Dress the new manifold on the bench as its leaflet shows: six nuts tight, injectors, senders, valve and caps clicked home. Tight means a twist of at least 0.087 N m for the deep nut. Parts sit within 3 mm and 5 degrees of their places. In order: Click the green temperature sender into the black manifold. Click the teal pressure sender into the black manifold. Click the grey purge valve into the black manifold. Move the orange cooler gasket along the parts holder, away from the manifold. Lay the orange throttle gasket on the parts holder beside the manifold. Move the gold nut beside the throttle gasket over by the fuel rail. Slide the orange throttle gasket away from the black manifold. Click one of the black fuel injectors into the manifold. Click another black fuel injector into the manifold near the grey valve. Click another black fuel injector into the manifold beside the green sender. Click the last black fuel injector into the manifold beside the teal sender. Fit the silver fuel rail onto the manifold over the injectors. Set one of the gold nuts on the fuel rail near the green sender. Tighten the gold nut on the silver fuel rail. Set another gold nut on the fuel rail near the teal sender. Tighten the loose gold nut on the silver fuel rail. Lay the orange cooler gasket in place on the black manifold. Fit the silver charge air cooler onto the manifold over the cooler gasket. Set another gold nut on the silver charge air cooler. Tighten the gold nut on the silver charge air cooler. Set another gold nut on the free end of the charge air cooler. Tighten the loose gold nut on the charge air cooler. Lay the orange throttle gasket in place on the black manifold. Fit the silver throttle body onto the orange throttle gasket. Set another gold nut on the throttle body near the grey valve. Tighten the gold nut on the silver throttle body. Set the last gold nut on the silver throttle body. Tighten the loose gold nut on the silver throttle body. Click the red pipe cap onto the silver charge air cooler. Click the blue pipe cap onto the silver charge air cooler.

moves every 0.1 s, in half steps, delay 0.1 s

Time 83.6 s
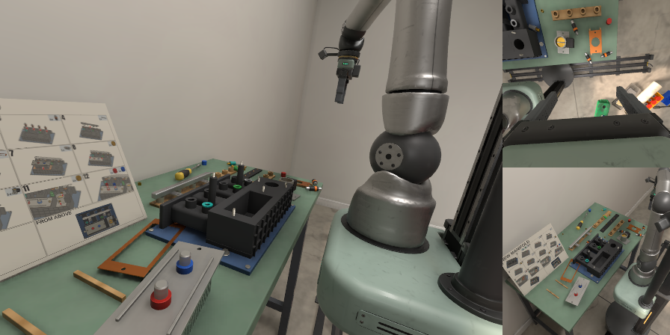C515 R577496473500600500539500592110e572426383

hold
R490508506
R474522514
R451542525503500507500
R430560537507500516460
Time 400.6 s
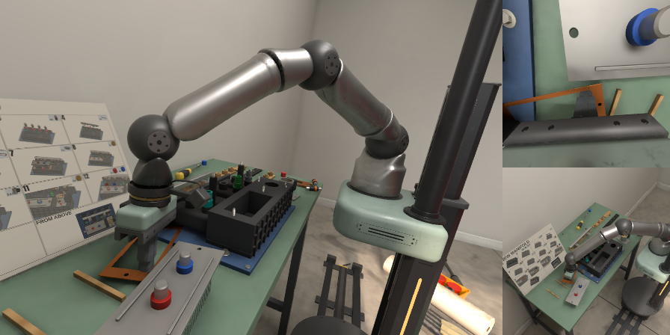C515 R463581342498600492486492401000e532481390

hold
hold
hold
hold
hold
hold
hold
hold
hold
hold
hold
hold
hold
hold
hold
hold
hold
hold
hold
hold
hold
hold
hold
hold
hold
hold
hold
hold
hold
hold
R509498469
hold
hold
hold
hold
hold
hold
hold
hold
hold
hold
hold
hold
hold
hold
hold
hold
hold
hold
hold
hold
hold
hold
hold
hold
hold
hold
hold
hold
hold
hold
hold
hold
hold
hold
hold
hold
hold
hold
hold
hold
hold
hold
hold
hold
hold
hold
hold
hold
hold
hold
hold
hold
hold
hold
hold
hold
hold
hold
hold
hold
hold
hold
hold
hold
hold
hold
hold
hold
hold
hold
hold
hold
hold
hold
hold
hold
hold
hold
hold
hold
hold
hold
hold
R509498469
hold
hold
hold
hold
hold
hold
hold
hold
hold
hold
hold
hold
hold
hold
hold
hold
hold
hold
hold
hold
hold
hold
hold
hold
hold
hold
hold
hold
hold
hold
hold
hold
hold
hold
hold
hold
hold
hold
hold
hold
hold
hold
hold
hold
hold
hold
hold
hold
hold
hold
hold
hold
hold
hold
hold
hold
hold
hold
hold
hold
hold
hold
hold
hold
hold
hold
hold
hold
hold
hold
hold
hold
hold
hold
hold
hold
hold
hold
hold
hold
hold
hold
hold
hold
hold
hold
hold
hold
hold
hold
hold
hold
hold
hold
hold
hold
hold
hold
hold
hold
hold
hold
hold
hold
hold
hold
hold
hold
hold
hold
hold
hold
hold
hold
hold
hold
hold
hold
hold
hold
hold
hold
hold
hold
hold
hold
hold
hold
hold
hold
hold
hold
hold
hold
hold
hold
hold
hold
hold
hold
hold
hold
hold
hold
hold
hold
hold
hold
hold
hold
hold
hold
hold
hold
hold
hold
hold
hold
hold
hold
hold
hold
R509498469
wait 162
R509498469
hold
hold
hold
hold
hold
hold
hold
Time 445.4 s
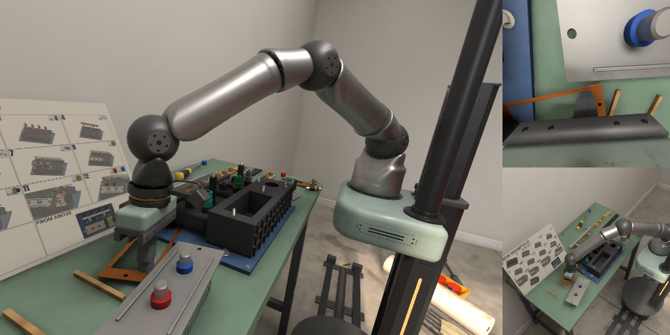C515 R463581342498600492486492401000e532481390

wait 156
R507498469
hold
hold
hold
hold
hold
hold
hold
hold
hold
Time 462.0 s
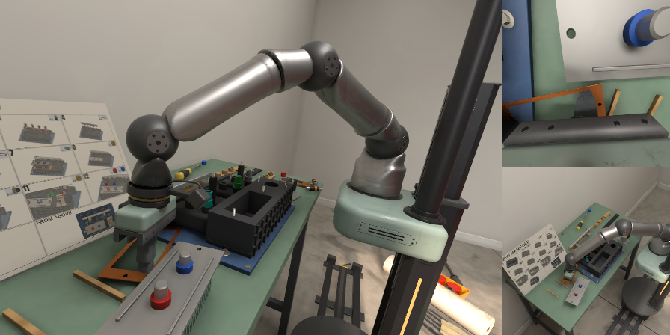C515 R463581342498600492486492401000e532482390

hold
hold
hold
hold
hold
hold
hold
hold
hold
hold
hold
hold
hold
hold
hold
hold
hold
hold
hold
hold
hold
hold
hold
hold
hold
hold
hold
hold
hold
hold
hold
hold
hold
hold
hold
hold
hold
hold
hold
hold
hold
hold
hold
hold
hold
hold
hold
hold
hold
hold
hold
hold
hold
hold
hold
hold
hold
hold
hold
hold
hold
hold
hold
hold
hold
hold
hold
hold
hold
hold
hold
hold
hold
hold
hold
hold
hold
hold
hold
hold
hold
hold
hold
hold
hold
hold
R509498469
hold
hold
hold
hold
hold
hold
hold
hold
hold
hold
hold
hold
hold
hold
hold
hold
hold
hold
hold
hold
hold
hold
hold
hold
hold
hold
hold
hold
hold
hold
hold
hold
hold
hold
hold
hold
hold
hold
hold
hold
hold
hold
hold
hold
hold
hold
hold
hold
hold
hold
hold
hold
hold
hold
hold
hold
hold
hold
hold
hold
hold
hold
hold
hold
hold
hold
hold
hold
hold
hold
hold
hold
hold
hold
hold
hold
hold
hold
hold
hold
hold
hold
hold
hold
hold
hold
hold
hold
hold
hold
hold
hold
hold
hold
hold
hold
hold
hold
hold
hold
hold
hold
hold
hold
hold
hold
hold
hold
hold
hold
hold
hold
hold
hold
hold
hold
hold
hold
hold
hold
hold
hold
hold
hold
hold
hold
hold
hold
hold
hold
hold
hold
hold
hold
hold
hold
hold
hold
hold
hold
hold
hold
hold
hold
hold
hold
hold
hold
hold
R509498469
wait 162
R509500469
hold
hold
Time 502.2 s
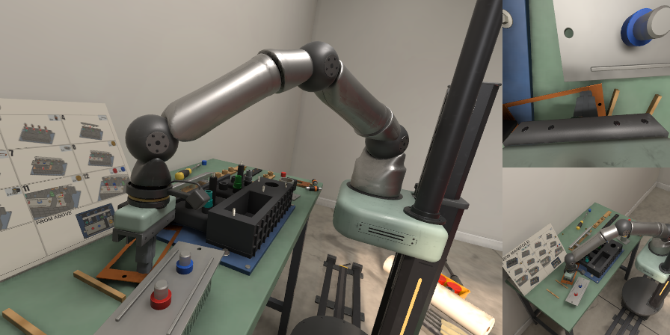C515 R463581341498600492486492401000e532482390

hold
hold
hold
hold
hold
hold
hold
hold
hold
hold
hold
hold
hold
hold
hold
hold
hold
hold
hold
hold
hold
hold
hold
hold
hold
hold
hold
hold
hold
hold
hold
hold
hold
hold
hold
hold
hold
hold
hold
hold
hold
hold
hold
hold
hold
hold
hold
hold
hold
hold
hold
hold
hold
hold
hold
hold
hold
hold
hold
hold
hold
hold
hold
hold
hold
hold
hold
hold
hold
hold
hold
hold
hold
hold
hold
hold
hold
hold
hold
hold
hold
R509498469
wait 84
R509498469
hold
hold
hold
hold
hold
hold
hold
hold
hold
hold
hold
hold
hold
hold
hold
hold
hold
hold
hold
hold
hold
hold
hold
hold
hold
hold
hold
hold
hold
hold
hold
hold
hold
hold
hold
hold
hold
hold
hold
hold
hold
hold
hold
hold
hold
hold
hold
hold
hold
hold
hold
hold
hold
hold
hold
hold
hold
hold
hold
hold
hold
hold
hold
hold
hold
hold
hold
hold
hold
hold
hold
hold
hold
hold
hold
hold
hold
hold
hold
hold
hold
hold
R509498469
R510498467
hold
hold
hold
hold
hold
hold
hold
hold
hold
hold
hold
hold
hold
hold
hold
hold
hold
hold
hold
hold
hold
hold
hold
hold
hold
hold
hold
hold
hold
hold
hold
hold
hold
hold
hold
hold
hold
hold
hold
hold
hold
hold
hold
hold
hold
hold
hold
hold
hold
hold
hold
hold
hold
hold
hold
hold
hold
hold
hold
hold
hold
hold
hold
hold
hold
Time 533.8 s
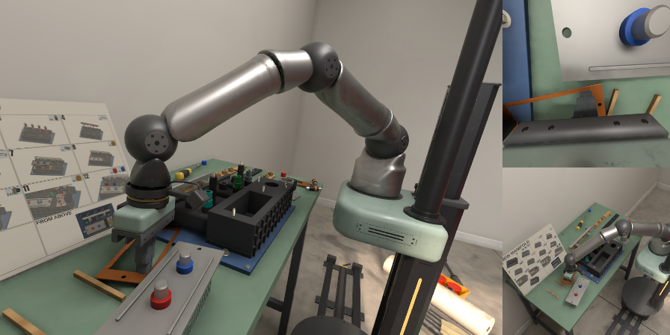C515 R463581341498600492486492401000e532482390

hold
hold
hold
hold
hold
hold
hold
hold
hold
hold
hold
hold
hold
hold
hold
hold
hold
hold
hold
hold
hold
hold
hold
hold
hold
hold
hold
hold
hold
hold
hold
hold
hold
hold
hold
hold
hold
hold
hold
hold
hold
hold
hold
hold
hold
hold
hold
hold
hold
hold
hold
hold
hold
hold
hold
hold
hold
hold
hold
hold
hold
hold
hold
hold
hold
hold
hold
hold
hold
hold
hold
hold
hold
hold
hold
hold
hold
hold
hold
hold
hold
hold
hold
hold
hold
hold
hold
hold
hold
hold
hold
hold
hold
hold
hold
hold
hold
hold
hold
hold
hold
R510498467
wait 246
R510498467
hold
hold
hold
hold
hold
hold
hold
hold
hold
hold
hold
hold
hold
hold
hold
hold
hold
hold
hold
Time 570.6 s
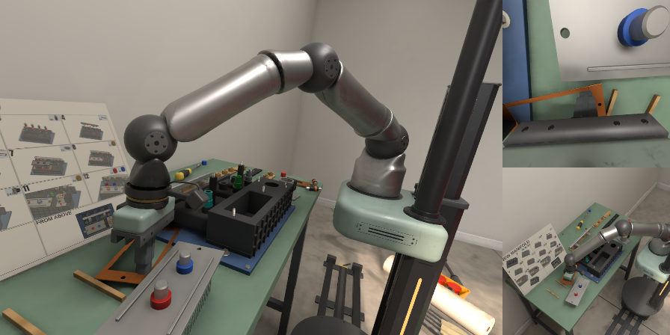C515 R463581340498600492486492401000e532483390

hold
hold
hold
hold
hold
hold
hold
hold
hold
hold
hold
hold
hold
hold
hold
hold
hold
hold
hold
hold
hold
hold
hold
hold
hold
hold
hold
hold
hold
hold
hold
hold
hold
hold
hold
hold
hold
hold
hold
hold
hold
hold
hold
hold
hold
hold
hold
hold
hold
hold
hold
hold
hold
hold
hold
hold
hold
hold
hold
hold
hold
hold
hold
hold
R510498467
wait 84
R510498467
hold
hold
hold
hold
hold
hold
hold
hold
hold
hold
hold
hold
hold
hold
hold
hold
hold
hold
hold
hold
hold
hold
hold
hold
hold
hold
hold
hold
hold
hold
hold
hold
hold
hold
hold
hold
hold
hold
hold
hold
hold
hold
hold
hold
hold
hold
hold
hold
hold
hold
hold
hold
hold
hold
hold
hold
hold
hold
hold
hold
hold
hold
hold
hold
hold
hold
hold
hold
hold
hold
hold
hold
hold
hold
hold
hold
hold
hold
hold
hold
hold
hold
hold
R510498467
hold
hold
hold
hold
hold
hold
hold
hold
hold
hold
hold
hold
hold
hold
hold
hold
hold
hold
hold
hold
hold
hold
hold
hold
hold
hold
hold
hold
hold
hold
hold
hold
hold
hold
hold
hold
hold
hold
hold
hold
hold
hold
hold
hold
hold
hold
hold
hold
hold
hold
hold
hold
hold
hold
hold
hold
hold
hold
hold
hold
hold
hold
hold
hold
hold
hold
hold
hold
hold
hold
hold
hold
hold
hold
hold
hold
hold
hold
hold
hold
hold
hold
hold
R507498469
hold
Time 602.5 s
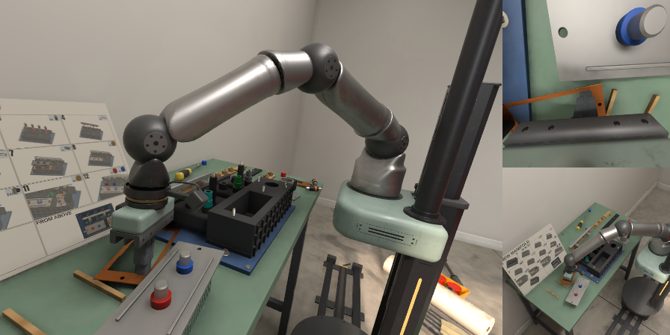C515 R463581340498600492486492401000e532483389

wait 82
R510498467
hold
hold
hold
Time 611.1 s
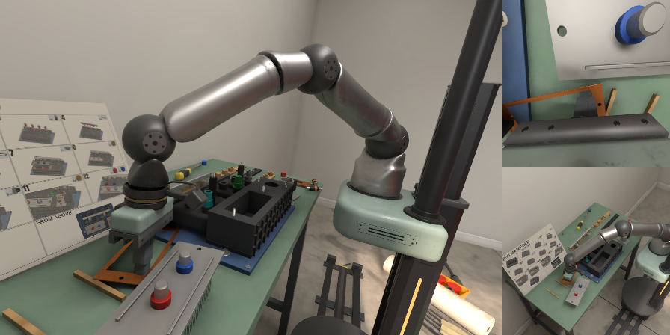C515 R462580340498600492486492401000e532483389

hold
hold
hold
hold
hold
hold
hold
hold
hold
hold
hold
hold
hold
hold
hold
hold
hold
hold
hold
hold
hold
hold
hold
hold
hold
hold
hold
hold
hold
hold
hold
hold
hold
hold
hold
hold
hold
hold
hold
hold
hold
hold
hold
hold
hold
hold
hold
hold
hold
hold
hold
hold
hold
hold
hold
hold
hold
hold
hold
hold
hold
hold
hold
hold
hold
hold
hold
hold
hold
hold
hold
hold
hold
hold
hold
hold
hold
hold
hold
hold
hold
R510500467
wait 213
R509498469
hold
hold
hold
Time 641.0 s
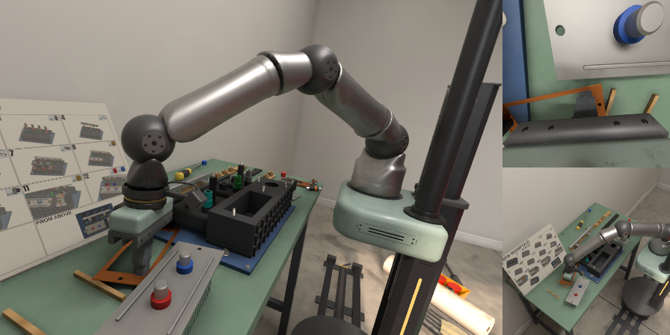C515 R462580340498600492486492401000e532484389

hold
hold
hold
hold
hold
hold
hold
hold
hold
hold
hold
hold
hold
hold
hold
hold
hold
hold
hold
hold
hold
hold
hold
hold
hold
hold
hold
hold
hold
hold
hold
R507498469
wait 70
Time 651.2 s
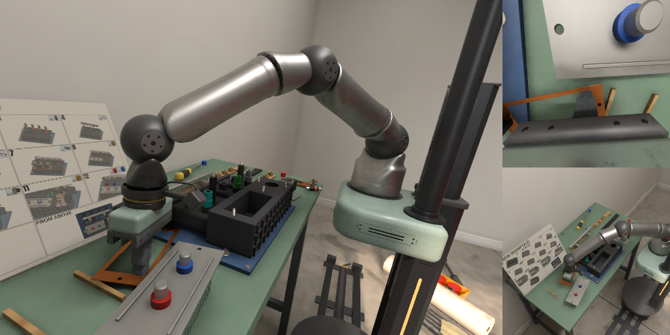C515 R462580340498600492486492401000e531484389

hold
hold
hold
hold
hold
hold
hold
hold
hold
hold
R510498467
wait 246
R510500467
hold
hold
hold
hold
hold
hold
hold
hold
hold
hold
hold
hold
hold
hold
hold
hold
hold
hold
hold
hold
hold
hold
hold
hold
hold
hold
hold
hold
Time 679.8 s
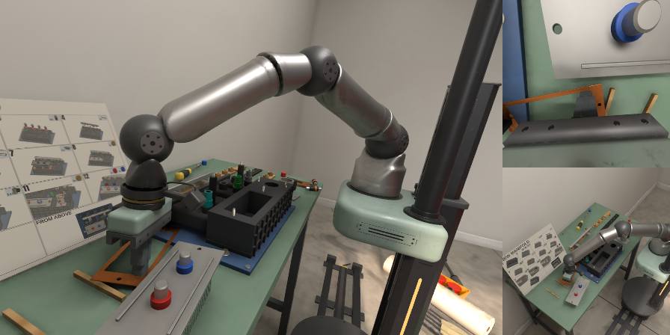C515 R462580339498600492486492401000e531484389

hold
hold
hold
hold
hold
hold
hold
hold
hold
hold
hold
hold
hold
hold
hold
hold
hold
hold
hold
hold
hold
hold
hold
hold
hold
hold
hold
hold
hold
hold
hold
hold
hold
hold
hold
hold
hold
hold
hold
hold
hold
hold
hold
hold
hold
hold
hold
hold
hold
hold
hold
hold
hold
hold
hold
R509500469
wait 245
R512500468
hold
hold
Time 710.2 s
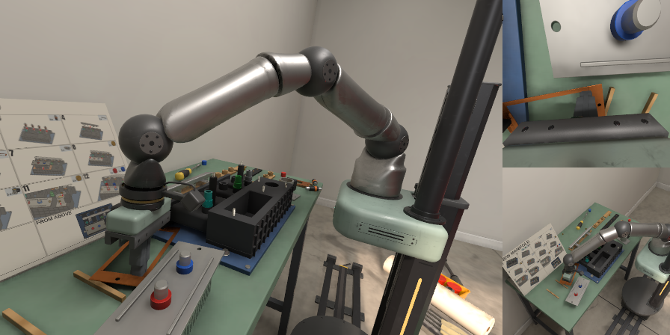C515 R461580339498600492486492401000e531485389

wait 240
R509496471
R506494475
hold
hold
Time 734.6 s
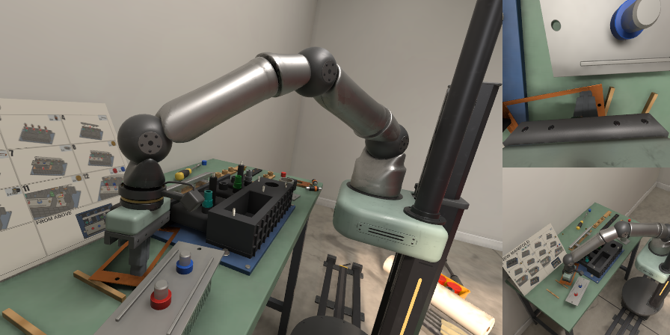C515 R461580339498600492486492401000e531485389

R506490475
R506488475
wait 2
R504492482e505494495
R502494490
R501494496
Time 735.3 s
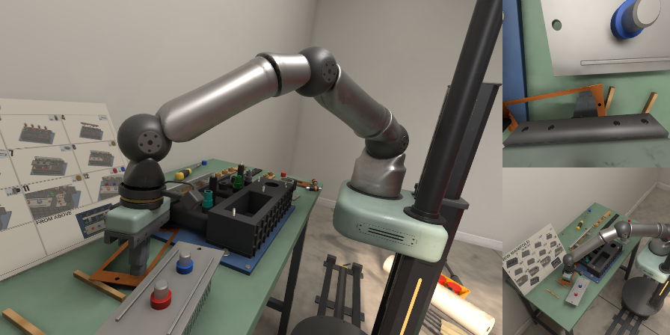C515 R461580339498600492486492401000e531485389

R500492500
R500476502
R500460500
R500456500
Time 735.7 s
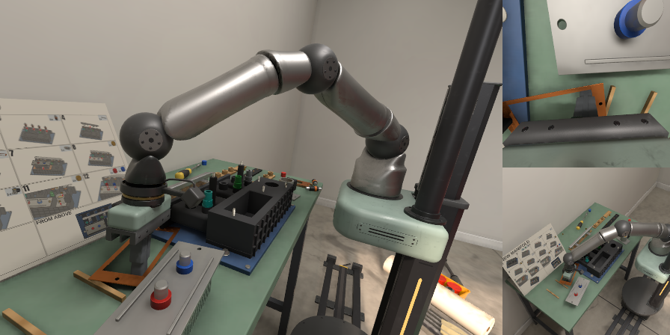C515 R461579340498599490486490401000e532483390

R500468502
R500482502
hold
hold
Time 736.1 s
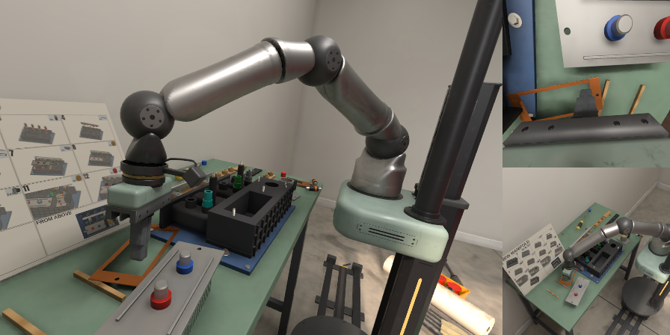C515 R461571340498599489486489402000e533479391

hold
R499488506500510498500
R497474514500526498540
R493474523501552496540
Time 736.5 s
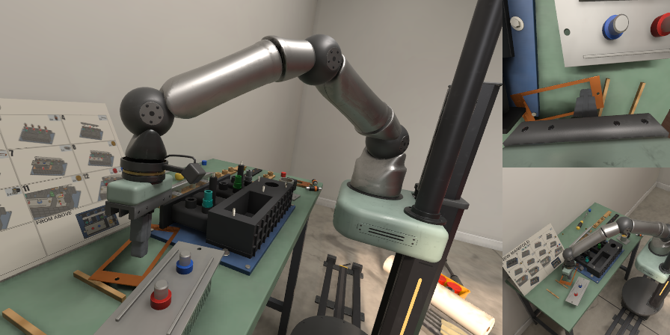C515 R461570341499599489480489403000e533478392

R491482531501574494540
R489488537502584492511
R489490537502588492500
R489494537501590494500e511492490
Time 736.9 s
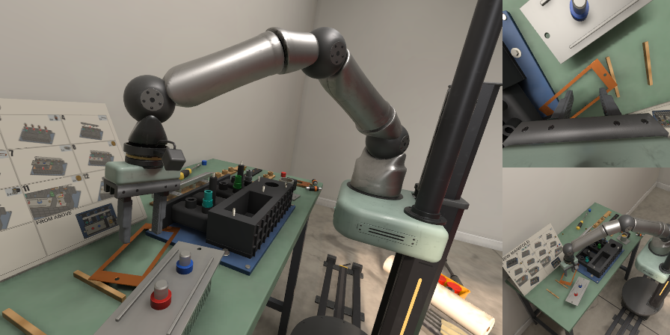C515 R459566348498600491431492428048e535475392

R489496537501590494500e513494489
R489496538501590496500e508496492
R489500538501590496500e506498493
R489502538499590496500e504500493
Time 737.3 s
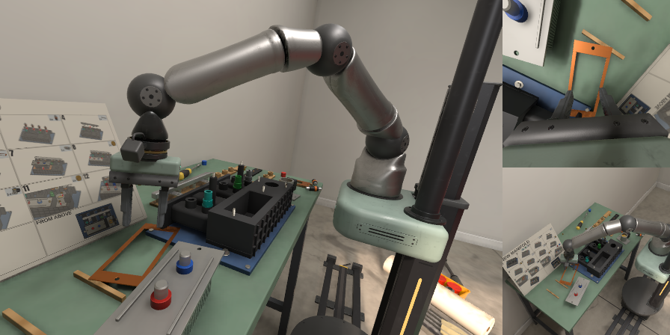C515 R456565357497600494401496488048e537473390

R489504537499590496500
R489506537500590498500
R489506537500590498500
R489508537499590498500
